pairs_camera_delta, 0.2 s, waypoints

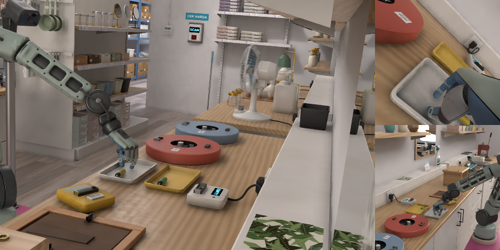R -194 127 1430, -8 97 22, 95 14 -29, 9, tips 12 24 104, 13 55 105, 6 36 62, -8 34 56, -18 33 50. Camera 1321, 8 -97 -21

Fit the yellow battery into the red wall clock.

position x=+0 y=+1 z=+0 rotation rx=+0.0 ry=+0.0 rz=+0.0 grip=+1 thumb thumb_x=+1 thumb_y=+0 thumb_z=+0 index index_x=+1 index_y=+1 index_z=+0 middle middle_x=+0 middle_y=+0 middle_z=+0 ring ring_x=+0 ring_y=+0 ring_z=+0 little little_x=+0 little_y=+0 little_z=+0
